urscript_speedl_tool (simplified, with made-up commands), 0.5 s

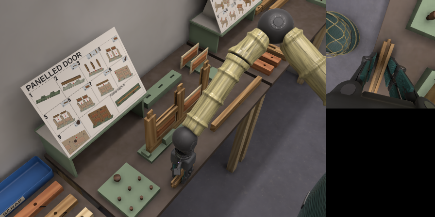R 75 1160 679, 0 100 0, -80 0 60, 32. Camera 1187, 0 75 66, 100 0 0

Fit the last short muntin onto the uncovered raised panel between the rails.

speedl(in_tool([-0.002, 0.001, -0.030, 0.00, 0.00, 0.00]), a=5)
rq_move(255)
